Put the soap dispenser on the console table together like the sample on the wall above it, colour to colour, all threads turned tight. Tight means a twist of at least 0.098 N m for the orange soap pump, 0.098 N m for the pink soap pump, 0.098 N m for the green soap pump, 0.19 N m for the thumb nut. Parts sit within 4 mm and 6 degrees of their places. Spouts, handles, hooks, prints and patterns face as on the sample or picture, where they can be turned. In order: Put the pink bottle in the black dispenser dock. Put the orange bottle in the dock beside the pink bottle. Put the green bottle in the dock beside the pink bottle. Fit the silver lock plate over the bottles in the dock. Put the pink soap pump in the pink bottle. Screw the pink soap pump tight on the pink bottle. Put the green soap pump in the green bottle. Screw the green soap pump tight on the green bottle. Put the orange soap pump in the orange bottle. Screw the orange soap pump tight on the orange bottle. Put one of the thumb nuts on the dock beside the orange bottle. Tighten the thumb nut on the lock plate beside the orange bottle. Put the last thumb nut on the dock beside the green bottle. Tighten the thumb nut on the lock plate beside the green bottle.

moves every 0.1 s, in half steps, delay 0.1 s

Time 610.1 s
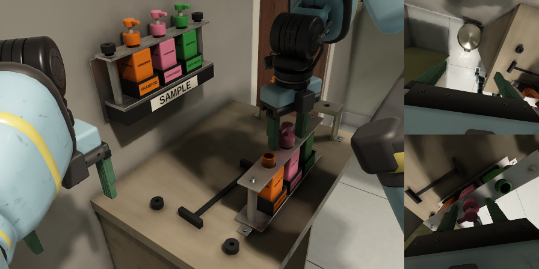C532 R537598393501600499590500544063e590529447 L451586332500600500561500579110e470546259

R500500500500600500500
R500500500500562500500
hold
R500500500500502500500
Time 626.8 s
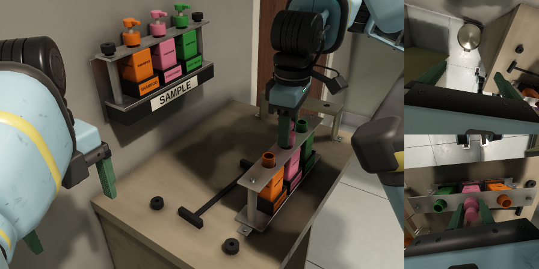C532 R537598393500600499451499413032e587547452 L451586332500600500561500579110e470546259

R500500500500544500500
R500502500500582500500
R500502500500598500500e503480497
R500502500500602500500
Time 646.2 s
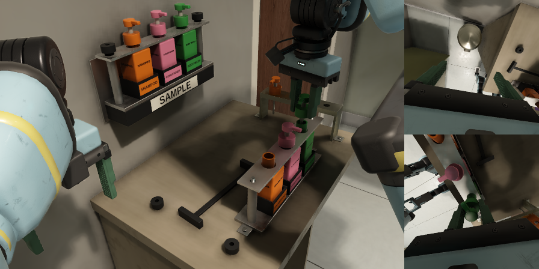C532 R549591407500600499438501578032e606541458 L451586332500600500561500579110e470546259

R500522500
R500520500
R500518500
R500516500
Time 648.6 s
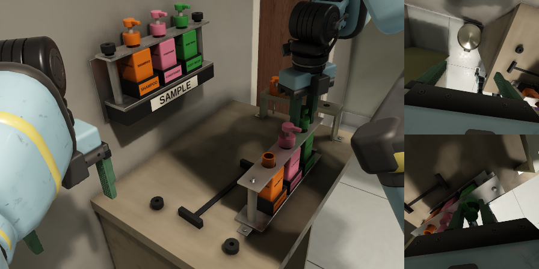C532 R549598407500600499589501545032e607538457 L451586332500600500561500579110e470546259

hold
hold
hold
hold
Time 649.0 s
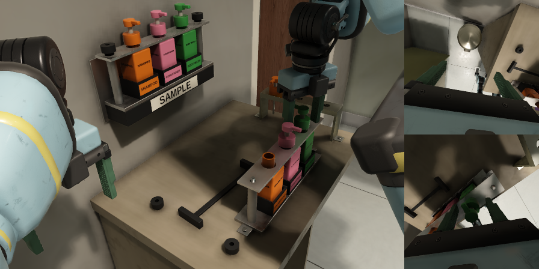C532 R549598407500600499591500542063e607537457 L451586332500600500561500579110e470546259

hold
R500500500500494500500
R500500500500458500500
R500500500500418500500
R500500500500400500500e497512503
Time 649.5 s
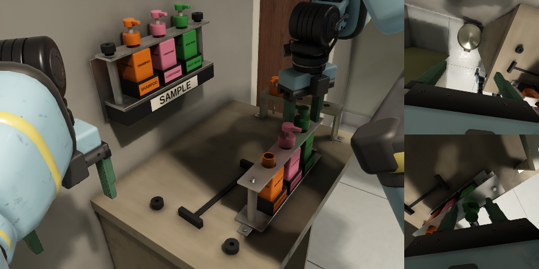C532 R549598407500600499584501554063e607538457 L451586332500600500561500579110e470546259

R500500500500396500500
R500500500500396500500
R500500500500396500500
R500500500500396502500e500508502
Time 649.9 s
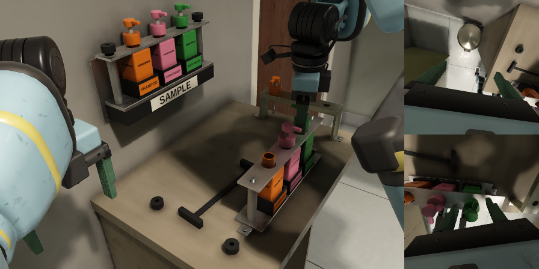C532 R549598407501600499523501597063e606542458 L451586332500600500561500579110e470546259

R500500500500396502500
R500500500500396500500
R500500500500396500500
R500500500500396500500e501510504
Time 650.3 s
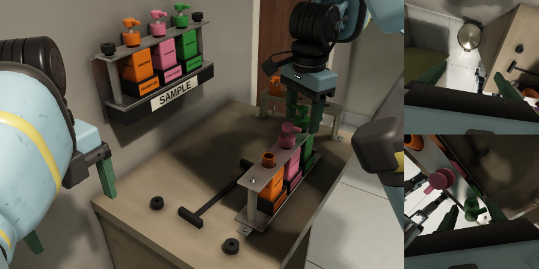C532 R549598407500600499447501585063e606545459 L451586332500600500561500579110e470546259

R500500500500396500500
R500500500500396500500
R500500500500396500500e496512501
R500502500500396500500
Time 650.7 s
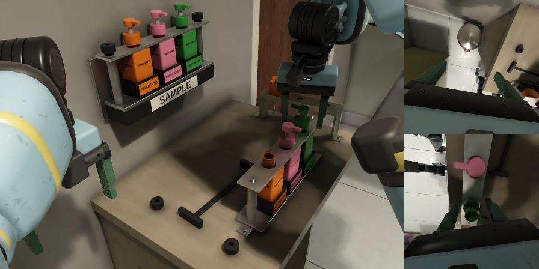C532 R549598408501600499403501523063e605548459 L451586332500600500561500579110e470546259

R500500500500396502500
R500500500500396502500e500510502
R500500500500396500488
R500500500500396500500
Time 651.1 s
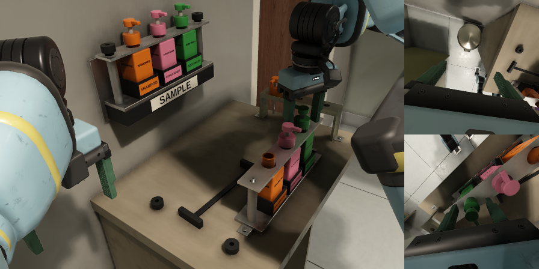C532 R549598408500600499415499447063e605550460 L451586332500600500561500579110e470546259

R500500500500404500500e496510501
R500500500500440500500
hold
hold
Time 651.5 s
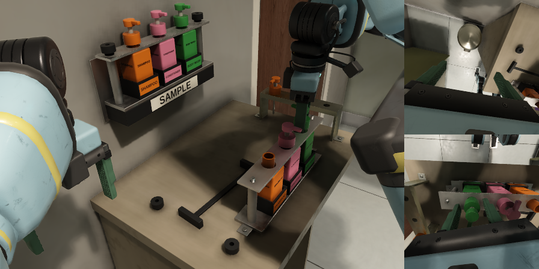C532 R549598408500600499464499407051e605552460 L451586332500600499561500579110e470546259

R500500500500500500478
hold
hold
hold
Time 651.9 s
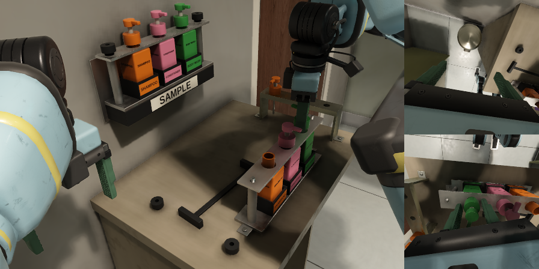C532 R549598408500600499466499406037e604552460 L451586332500600500561500579110e470546259

R500500500500508500494
R500500500500544500500
R500502500500580500500e501488498
R500502500500596500500
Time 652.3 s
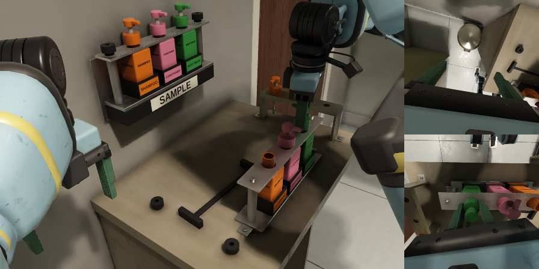C532 R549598408500600499453499412032e605552460 L451586332500600500561500579110e470546259

R500502502500600500500
R500502502500602500500e506488501
R500502500500602500500
R500502500500602500500
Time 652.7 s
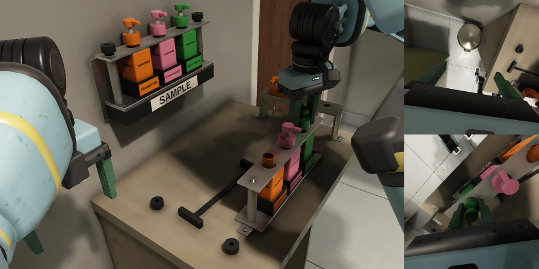C532 R549598408500600499406500467032e605549460 L451586332500600500561500579110e470546259

R500502502500602498500e504486499
R500502502500602500500
R500502500500600500500
R500502500500600500500e501488498
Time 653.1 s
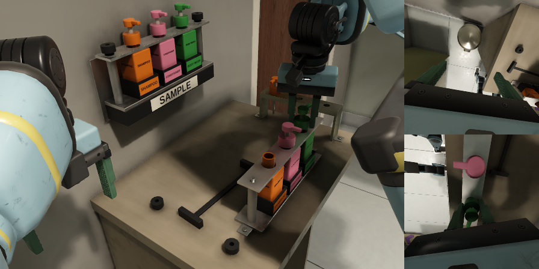C532 R549598408500600499409501542032e606547459 L451586332500600500561500579110e470546259

R500502500500600500500
R500502500500600500500
R500502500500600500500e501484496
R500502500500602500500
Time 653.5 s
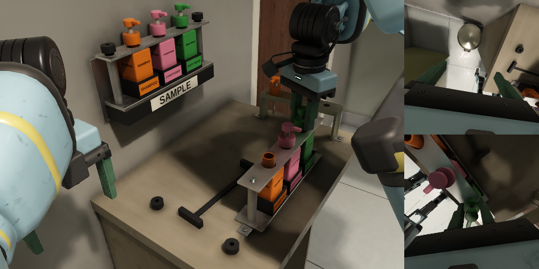C532 R549598407500600499463501593032e606545459 L451586332500600500561500579110e470546259

R500502500500602500500
R498502500500600500500e501486498
R498502500500602500500
R498502500500602500500
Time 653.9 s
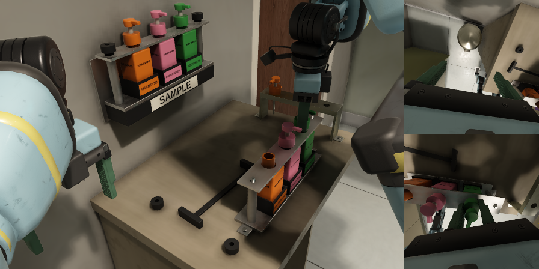C532 R549598407501600499537500593032e606541458 L451586332500600500561500579110e470546259

R500502500500602500500e505482497
R500502500500600500500
R498502500500600500500
R499502502500600500500
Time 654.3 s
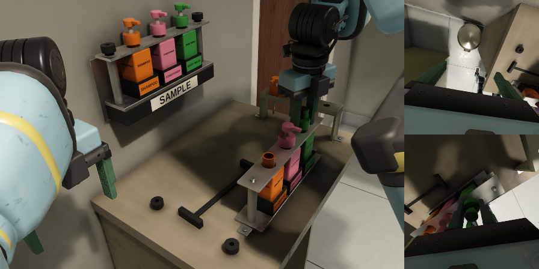C532 R549598407501600499591500541032e607538457 L451586332500600500561500579110e470546259

R499502502500594500500e503484495
R498502500500560500500
hold
hold
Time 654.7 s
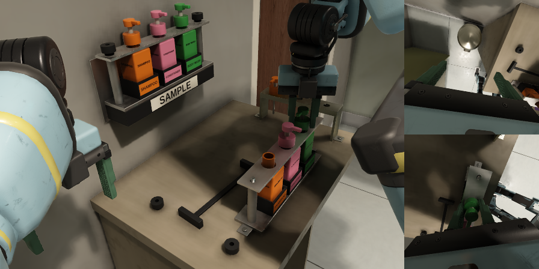C532 R549598407501600499598499479032e607535456 L451586332500600500561500579110e470546259

hold
R500502500500500502531
hold
hold
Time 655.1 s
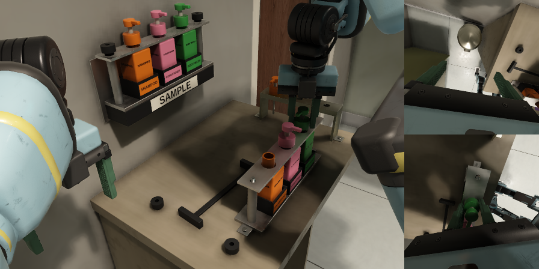C532 R549598407501600499597499477040e607535456 L451586332500600500561500579110e470546259

hold
hold
hold
R500500500500476500500
R500500500500432500500
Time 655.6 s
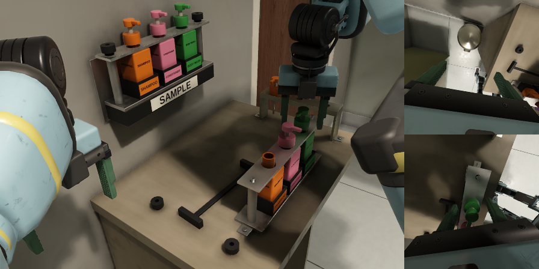C532 R549599407500600499597500478063e607535456 L451586332500600500561500579110e470546259

R500500502500404500500
R500498502500396500500e501510504
R500500500500394500500
R500500498500392500500
